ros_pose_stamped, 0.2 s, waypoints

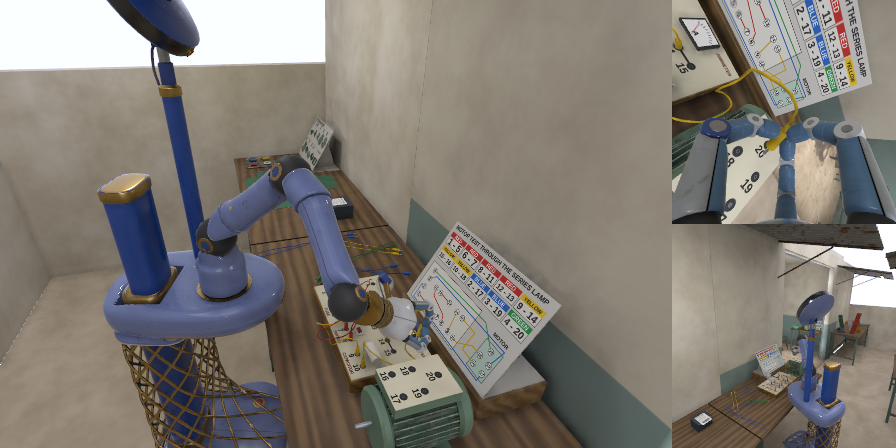R 602 -262 296, 70 39 -60, 68 -61 39, 7, tips 0 -13 132, 7 8 130, -6 8 130. Base. Camera 422 -904 909, -3 88 -48, 100 3 1
pose: {position: {x: 0.6023, y: -0.2618, z: 0.2961}, orientation: {x: 0.780, y: 0.440, z: 0.445, w: 0.002}}
gripper: {position: 0.0066}
thumb: {thumb_x: 0.0000, thumb_y: -0.0133, thumb_z: 0.1316}
index: {index_x: 0.0072, index_y: 0.0076, index_z: 0.1300}
middle: {middle_x: -0.0062, middle_y: 0.0079, middle_z: 0.1304}
base: {forward: 0.0000, left: 0.0000, turn_left: 0.000}

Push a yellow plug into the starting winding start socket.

pose: {position: {x: 0.6046, y: -0.2629, z: 0.2628}, orientation: {x: 0.775, y: 0.434, z: 0.460, w: 0.005}}
gripper: {position: 0.0000}
thumb: {thumb_x: 0.0000, thumb_y: -0.0030, thumb_z: 0.1248}
index: {index_x: -0.0001, index_y: 0.0001, index_z: 0.1235}
middle: {middle_x: 0.0008, middle_y: 0.0000, middle_z: 0.1235}
base: {forward: 0.0001, left: -0.0002, turn_left: 0.000}
